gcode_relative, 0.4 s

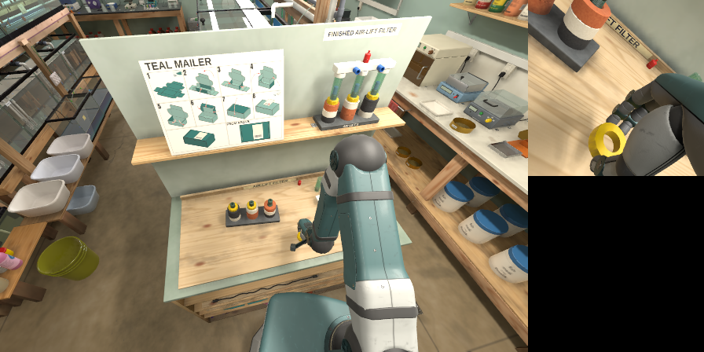R 433 122 952, 0 0 -100, 96 28 0, 36, tips 15 21 124, 22 73 125, 4 73 125. Base. Head 14 49. Camera 15 191 1808, 63 15 -76, 23 -97 0

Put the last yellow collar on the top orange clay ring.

G91 G1 X37.0 Y60.6 Z52.7 A-0.2 B0.2 C5.9 S21.6
